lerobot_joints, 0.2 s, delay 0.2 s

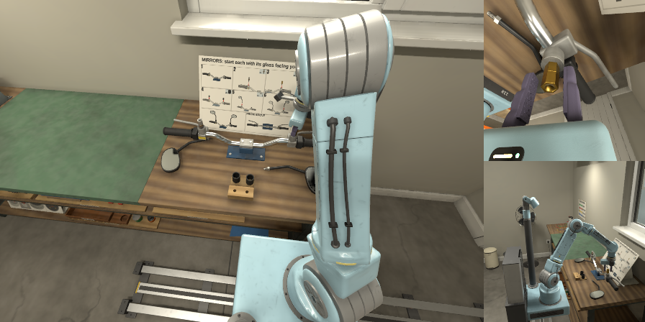R joints -31 30 -34 104 5 61 78, 543 57 153, 0 1 -100, 95 -30 0, 35. Torso joints 490. Base. Camera 12 193 648, 58 7 -81, 12 -99 0
{"j1.pos": -30.9, "j2.pos": 30.1, "j3.pos": -33.8, "j4.pos": 104.3, "j5.pos": 5.4, "j6.pos": 60.7, "j7.pos": 78.4, "grip.pos": 48, "t1.pos": 490.5, "forward.pos": 0.0, "left.pos": 0.0, "turn_left.pos": 0.0}

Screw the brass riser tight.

{"j1.pos": -22.3, "j2.pos": 27.5, "j3.pos": -18.8, "j4.pos": 104.4, "j5.pos": -3.9, "j6.pos": 58.2, "j7.pos": 36.5, "grip.pos": 48, "t1.pos": 490.5, "forward.pos": 0.0, "left.pos": 0.0, "turn_left.pos": 0.0}
